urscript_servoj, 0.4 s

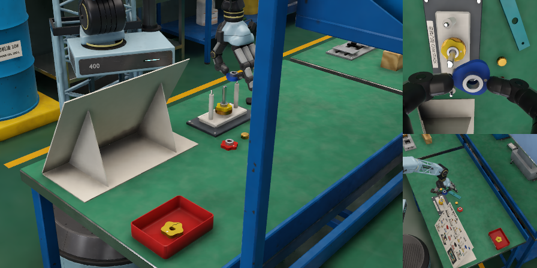R joints -10 17 31 120 -13 43 24, 487 322 1021, 3 2 -100, 91 42 4, 40, tips 0 -32 158, 30 105 171, 0 31 161, -30 104 172. Torso joints 484. Base. Camera 1905 -309 1640, -83 31 -47, 34 94 2
servoj([-0.1747, 0.2974, 0.5402, 2.1017, -0.2199, 0.7574, 0.4201])
rq_move(188)
set_thumb([0.000, -0.032, 0.158])
set_index([0.030, 0.105, 0.171])
set_middle([0.000, 0.031, 0.161])
set_ring([-0.030, 0.104, 0.172])
set_torso([0.484])
set_base([0.000, 0.000, 0.0000])

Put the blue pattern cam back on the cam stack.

servoj([-0.1129, 0.2321, 0.5499, 2.1910, -0.1807, 0.7311, 0.3195])
rq_move(213)
set_thumb([0.000, -0.019, 0.152])
set_index([0.030, 0.101, 0.174])
set_middle([0.000, 0.010, 0.152])
set_ring([-0.030, 0.101, 0.174])
set_base([0.000, 0.000, 0.0004])
